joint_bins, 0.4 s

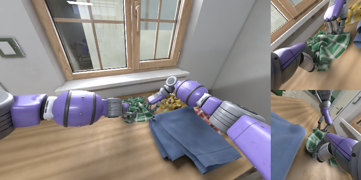R joints 99 37 -62 53 108 -82 -81, 602 -214 816, 0 7 -100, 1 100 7, 0, tips 15 42 122, 19 58 126, 4 55 125, -13 51 122. L joints 124 19 -112 95 45 -53 80, 584 -38 815, 7 -3 -100, -95 32 -8, 0, tips 15 -44 122, 19 -58 125, 4 -54 125, -13 -51 121. Torso joints 345. Base. Head -11 32. Camera 197 -18 1248, 84 -17 -52, -20 -98 0

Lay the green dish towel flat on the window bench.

130 129 129 130 128 127 130 0 128 128 128 128 128 128 128 128 128 128 128 128 130 129 129 130 130 126 127 0 128 128 128 128 128 128 128 128 128 128 128 128 128 128 128 128 128 128
